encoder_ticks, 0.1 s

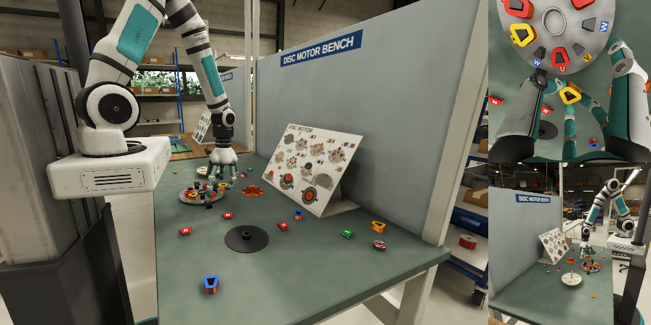R joints -34 22 136 -1 25 53, 345 189 69, -5 -4 -100, 95 -33 -3, 31, tips 0 -23 146, 89 -29 145, 13 20 146, -13 19 146, -88 -29 145. Torso joints 763. Base. Camera 280 -595 389, 18 94 -28, 98 -19 -1
1665,2301,3595,2038,2335,2656,31,0,-23,146,89,-29,145,13,20,146,-13,19,146,-88,-29,145,763,0,0,2048

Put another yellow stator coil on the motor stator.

1657,2304,3593,2036,2336,2653,16,0,-12,140,89,-29,145,7,10,141,-7,9,141,-88,-29,145,763,0,0,2048
